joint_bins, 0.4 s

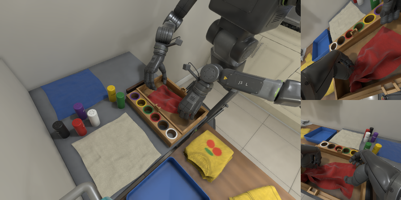R joints 19 17 -42 104 24 -60 47, 423 30 86, -9 49 -86, 98 17 -1, 50, tips 14 15 124, 21 79 125, 4 79 125, -13 80 122, -28 81 110. L joints 51 47 -89 112 28 -75 91, 376 184 30, -19 -5 -98, -95 -24 20, 0, tips 16 -47 121, 20 -59 126, 4 -54 124, -12 -52 122, -28 -54 109. Torso joints 397. Base. Camera 755 425 608, -37 -50 -78, -86 50 8

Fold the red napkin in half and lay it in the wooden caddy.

128 128 128 128 128 128 128 132 128 128 128 128 128 128 128 128 128 128 128 128 128 128 128 127 128 128 129 127 127 129 0 128 128 128 128 128 128 128 128 128 128 128 128 128 129 128 128 128 128 128
